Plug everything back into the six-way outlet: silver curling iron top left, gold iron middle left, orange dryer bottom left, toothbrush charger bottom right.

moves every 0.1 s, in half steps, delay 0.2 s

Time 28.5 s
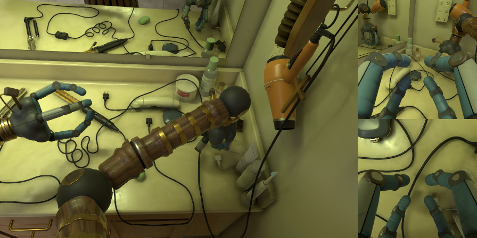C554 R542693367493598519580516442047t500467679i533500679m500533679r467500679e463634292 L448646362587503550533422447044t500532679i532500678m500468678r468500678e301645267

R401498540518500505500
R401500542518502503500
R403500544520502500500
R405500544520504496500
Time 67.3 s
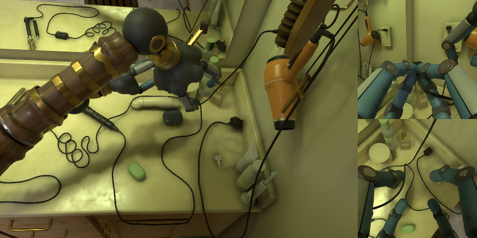C554 R526632370545583532510531405069t500455679i545500679m500544679r456500679e421606282 L504627396587481546522430431003t500511676i511499676m500489676r488501677e364664296

R561546429498498494500 L596456474499534512500e547426589
R559546429498498494500 L596456474497534512500
R557544431497500492500 L596456476497532512500
R546540442498500494500 L593464481499526510500
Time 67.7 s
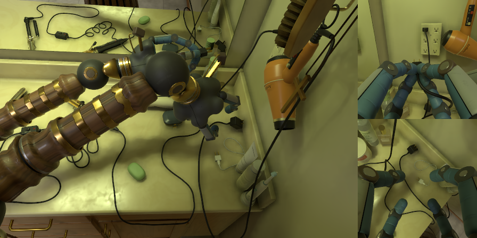C554 R539642355549581531513529405069t500455679i545500679m500544679r456500679e423617278 L526618391597490524510430429003t500511676i511499676m500489676r488500677e370648318

R535532455498500496500 L585474485498518506500
R520518472 L578484492498510504500
R507506487500500498500 L574492496
L572496498500500502500
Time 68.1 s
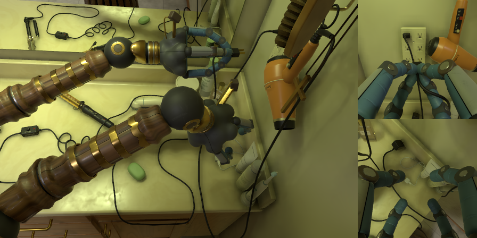C554 R549650344552580530514526405069t500455679i545500679m500544679r456500679e426627273 L546612387600496506502429429003t500511676i511499676m500489676r488500677e386636329

R500498498 L572498500
L566498501
L558502499
L538500501
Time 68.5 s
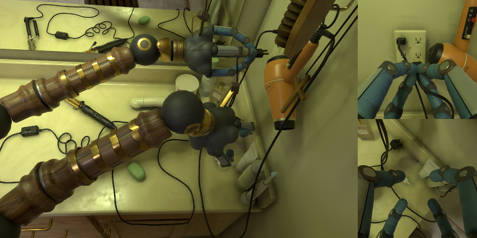C554 R549650343553579530514526405069t500455679i545500679m500544679r456500679e426628272 L562611388600497504501429429003t500511676i511499676m500489676r488500677e401629331

hold
Lt500483489i473501481m500526482r527500481
Lt500487492i479501486m500520487r521500486
hold
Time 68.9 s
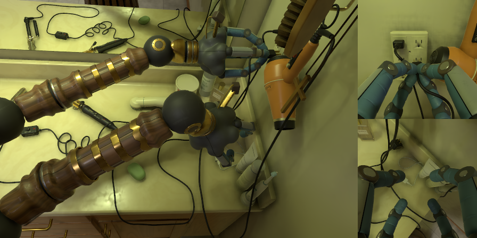C554 R549650343553579530514526405069t500455679i545500679m500544679r456500679e426628273 L568612388600498505502429429003t500511676i511499676m500489676r488500677e409627331

hold
hold
R500502498 L498500498
hold
hold
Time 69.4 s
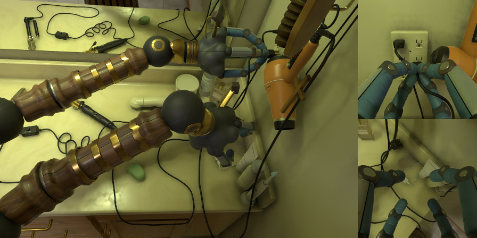C554 R549650343553579530514526405069t500455679i545500679m500544679r456500679e426628273 L568612388600498505502429429003t500511677i511499677m500489676r488501677e409627331

hold
L504496498502504502500
L506494500504506504500
R500498498 L508494503506506504500
L507498510506506504500
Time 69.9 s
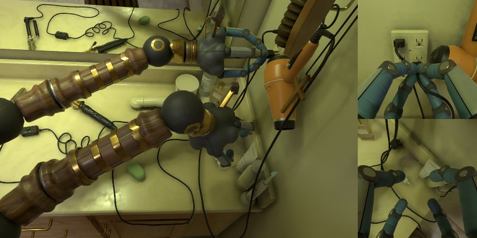C554 R549650343553579530514526405069t500455679i545500679m500544679r456500679e426628272 L568612388600498504502430429003t500511677i511499677m500489676r488501677e410626331

L502496522
L499496532500500502500t500485490i475501483m500524484r525499483
L499496534t500482488i472501480m500527481r528499480
L499496532t500480486i470501477m500530478r531499476
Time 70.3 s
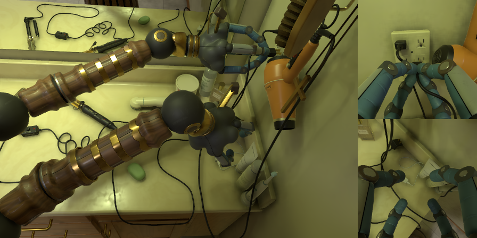C554 R549650343553579530514526405069t500455679i545500679m500544679r456500679e426628272 L569612391600500500500432426003t500511677i511499677m500489676r488501677e414623332

L499496518
Lt500482488i472501480m500527481r528500480
Lt500487492i479501486m500520487r522500486
hold
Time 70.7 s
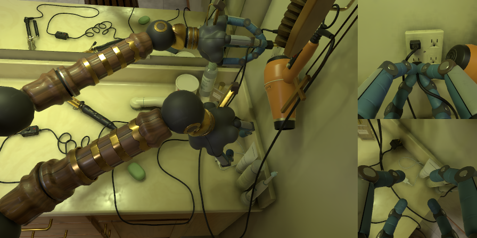C554 R549650343553579530514526405069t500455679i545500679m500544679r456500679e426628272 L569612398600501500501432426003t500511676i511499676m500489676r488500677e417619332

hold
hold
L506500498500498502500
L514500499500498504500
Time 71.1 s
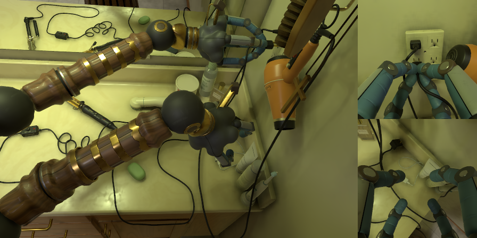C554 R549650343553579530514526405069t500455679i545500679m500544679r456500679e426628272 L569612398600501500501432426003t500512677i511499677m500489676r488501677e417619332

L516498499500498504500
L516496497
L514498497
L514498497
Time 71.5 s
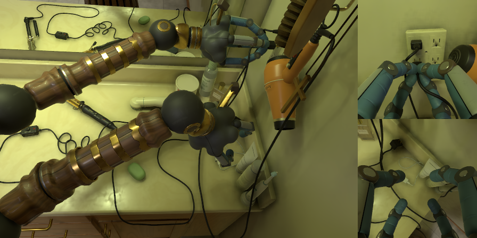C554 R549650343553579530514526405069t500455679i545500679m500544679r456500679e426628272 L571612399600503502503432426003t500512677i511499677m500489676r488501677e419617332

L516498497
L522500498t500486491i477501485m500522485r524499484
L532498498t500483489i474501482m500525482r527499481
L538500499t500481487i471501479m501528480r530499478
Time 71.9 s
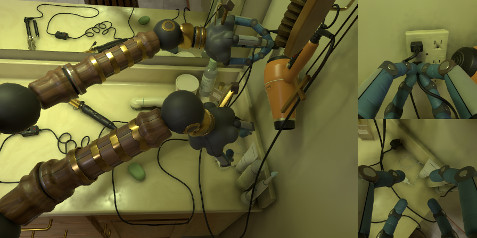C554 R549650343553579530514526405069t500455679i545500679m500544679r456500679e426628272 L574612399600503502503432426003t500512677i511499677m500489676r488501677e422615332

L538500499t500480486i470501477m501529478r531499476
R508504499500500502500 Lr531499477
L520500500
L506500500
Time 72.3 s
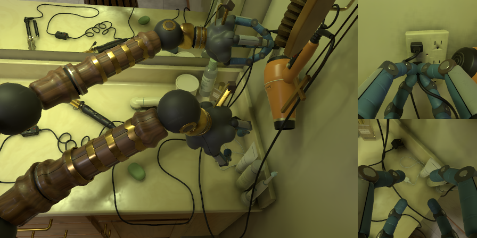C554 R547650343553579530515526405069t500455679i545500679m500544679r456500679e426628273 L574612399600502501503432426003t500512676i510500676m499489676r488501677e425613331

L500500496
L498500494
L500500494
hold
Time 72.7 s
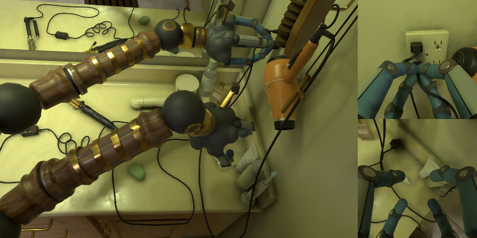C554 R549651343553580530514526405069t500455679i545500679m500544679r456500679e427628273 L574612399600503501503432426003t500512676i510500676m499490676r488501677e423615332

hold
hold
L502500496t500480487i470500478m500528479
L502500498t500487492i479500486m500519486r521499485
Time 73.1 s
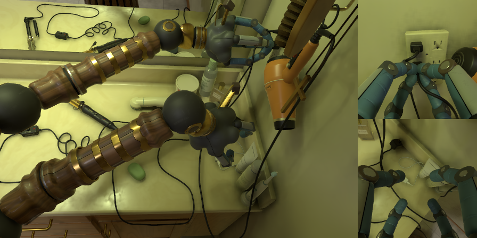C554 R549650343553580530514527405069t500455679i545500679m500544679r456500679e427628273 L574612399600503502503432426003t500512676i510500676m500489676r488501677e422616332

Lt500501499i498500497m501502497r503499496
Lt500511502i512501502m501488502r490499501
Lt500512502i514501502m501486503r488499502
L496498496t500512503i514500503m500485504r487499503
